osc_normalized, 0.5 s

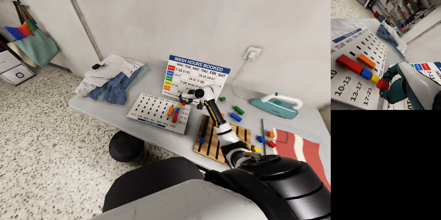R 516 -307 827, 22 -2 -98, 68 72 13, 19, tips 14 28 124, 24 61 126, 7 63 125, -10 43 56, -22 41 51. Base. Head -17 52. Camera 86 -27 1419, 55 -18 -81, -30 -95 1

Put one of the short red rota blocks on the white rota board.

[0.003, 0.001, -0.002, 0.000, 0.000, 0.000, 0.92, 0.000, 0.000, 0.000, 0.000, 0.000, 0.000, 0.000, 0.000, 0.000, 0.000, 0.000, 0.000, 0.000, 0.000, 0.000, 0.000, 0.000, 0.195, 0.000, 0.000]
